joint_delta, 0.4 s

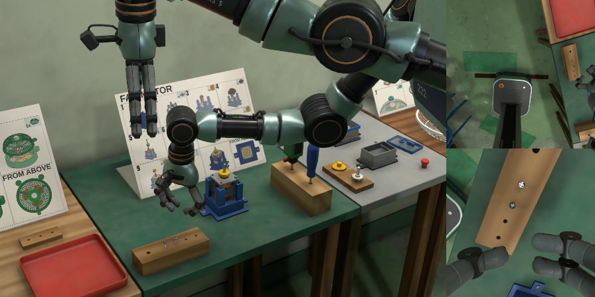R joints 25 9 69 7 -93 38, 535 -309 115, 4 -2 -100, 76 -65 4, 19, tips 0 -19 129, 12 17 131, -12 17 130. L joints 98 -22 12 4 -109 116, 620 -4 545, 2 -2 -100, 5 -100 2, 126, tips 0 75 145, 12 -74 147, -12 -74 147. Torso joints 908. Base. Camera 630 883 964, -14 -86 -49, -99 16 1

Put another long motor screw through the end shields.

R546469384474551481501t500500500i500500500m500499500 L460497575484462500500t500500500i500500500m500500500 B500500500
